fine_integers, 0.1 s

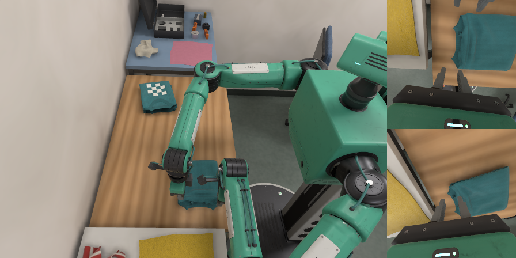R 561 114 111, -9 1 -100, -12 -99 0, 31. L 418 137 109, 8 -1 -100, -11 -99 0, 30. Base. Camera 566 560 999, -5 -65 -76, -100 1 5
56079,11438,11087,-31274,1811,1455,3129,41756,13731,10929,31261,-1797,1211,2959,0,0,0

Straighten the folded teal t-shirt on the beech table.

56431,8632,10981,-31024,3914,1578,3329,42555,13729,10890,31042,-3696,1039,2959,1,-2,-1
